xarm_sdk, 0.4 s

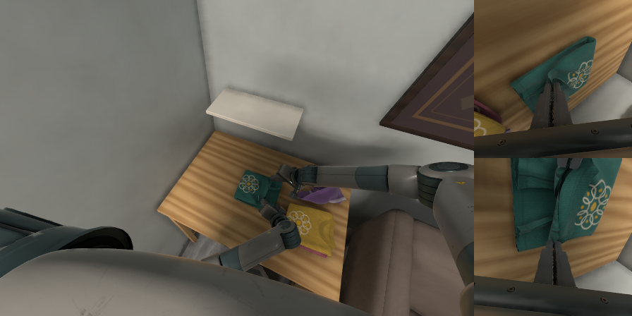R 609 -52 57, 31 47 -83, 16 83 53, 3. L 470 -27 59, 64 32 -70, 16 83 53, 3. Base. Head 14 54. Camera 126 16 868, 56 14 -81, 25 -97 0
right.set_servo_cartesian([608.6, -51.5, 56.5, 147.3, 10.8, 162.4])
right.set_gripper_position(20)
left.set_servo_cartesian([469.6, -26.6, 59.4, 142.6, 28.9, 149.1])
left.set_gripper_position(22)
base.move(0.0, 0.0, 0.0)
head.move(14.3, 54.3)

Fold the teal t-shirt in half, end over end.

right.set_servo_cartesian([607.7, -52.9, 55.4, 147.2, 10.8, 162.4])
right.set_gripper_position(119)
left.set_servo_cartesian([468.5, -29.1, 58.6, 142.6, 28.8, 149.1])
left.set_gripper_position(122)
base.move(0.0, -0.1, 0.0)
head.move(14.4, 54.3)
